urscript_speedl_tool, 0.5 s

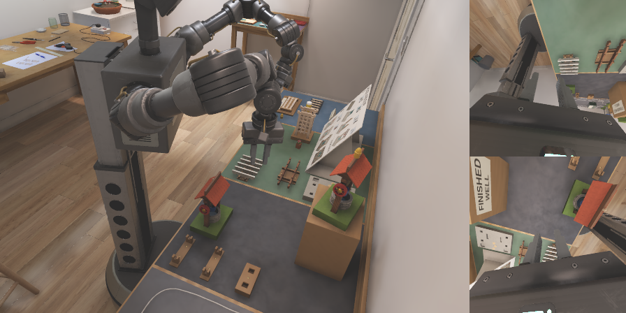R 107 572 753, 0 100 0, -99 0 -13, 26. L 169 594 1214, -43 84 -32, 65 4 -76, 36. Base. Camera 823, 4 60 80, 100 -6 0

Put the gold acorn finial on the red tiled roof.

speedl(in_tool([0.000, 0.000, 0.000, 0.00, 0.00, 0.00]), a=5) # right
rq_move(195) # right
speedl(in_tool([0.233, -0.075, -0.017, -0.03, 0.64, -0.25]), a=5) # left
rq_move(170) # left
set_base([0.000, 0.000, 0.000])
